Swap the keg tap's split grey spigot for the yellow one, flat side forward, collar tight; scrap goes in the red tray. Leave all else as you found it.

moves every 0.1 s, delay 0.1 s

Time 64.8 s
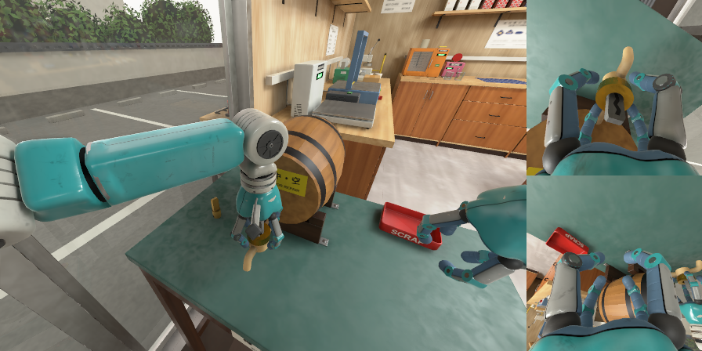C533 R567563294499592539412480543039t500474623i527500623m500527623r473500623e634508247 L498584319499600500412500452058t500536623i535500623m500465623r464500623e437526281 E502534

L499501501500559500500
L499501501500560500500
L499502501500560500500
L499502501500560500500
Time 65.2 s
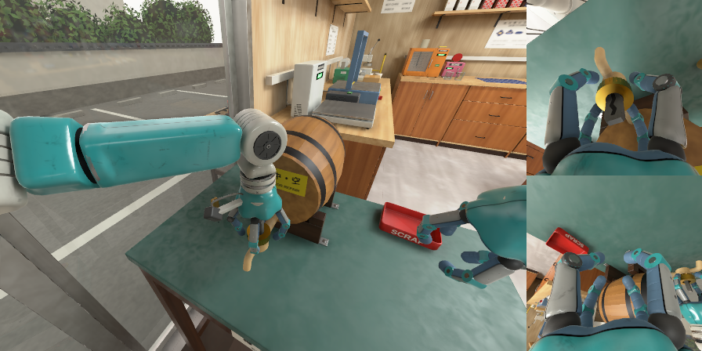C533 R567563294499592539412480543039t500474623i527500623m500527623r473500623e634508247 L498584319499600501407499537058t500536623i535500623m500465623r464500623e435521285 E502534

L499501501500560500500
L499501500499560500500
L499501500499560499500
L499502501500560499500
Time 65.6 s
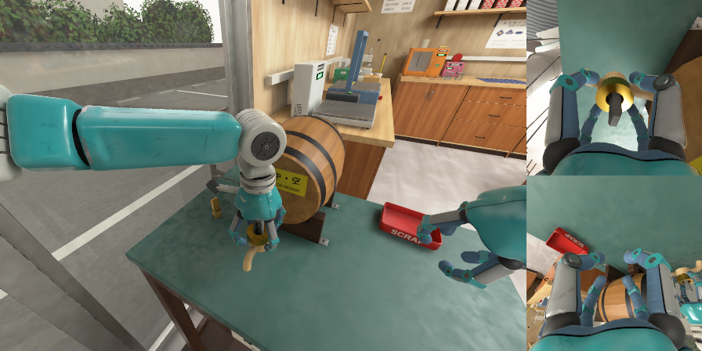C533 R567563294499592539412480543039t500474623i527500623m500527623r473500623e634508247 L498584319500600501470499595058t500536623i535500623m500465623r464500623e434516289 E502534

L499502501500557500500
L500501501500547500500
L499501501500534499500
L499501501500519499500
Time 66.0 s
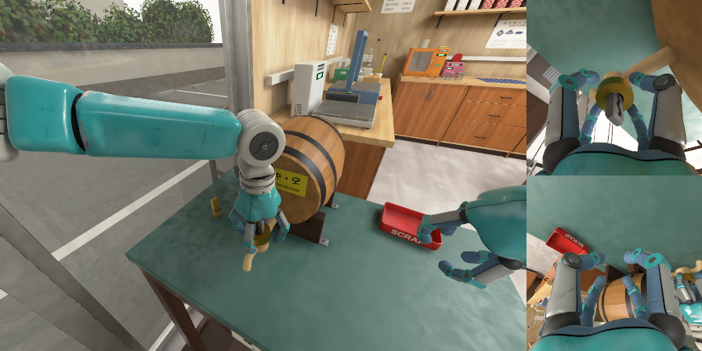C533 R567563294499592539412480543039t500474623i527500623m500527623r473500623e634508247 L498584319500600500544500590058t500536623i535500623m500465623r464500623e434513291 E502534

hold
hold
hold
Lt500492500i492500500m500508500r508500500
